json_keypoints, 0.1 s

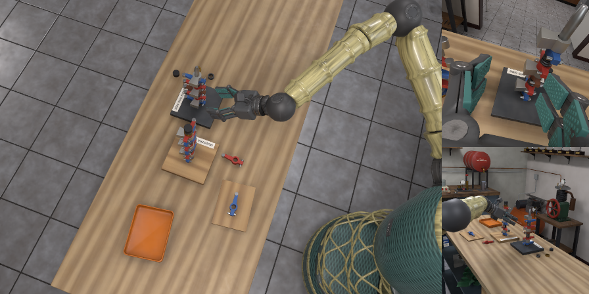R 873 -158 188, 87 -1 -50, -1 -100 0, 71. Camera 689 436 1364, 9 -36 -93, -94 -35 4
{"arm": {"points": [769.0, -156.5, 248.5, 873.5, -112.4, 188.5, 872.2, -203.4, 188.2]}}

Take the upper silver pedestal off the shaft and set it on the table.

{"arm": {"points": [802.8, -182.4, 276.8, 907.6, -138.4, 217.1, 906.2, -229.3, 216.9]}}
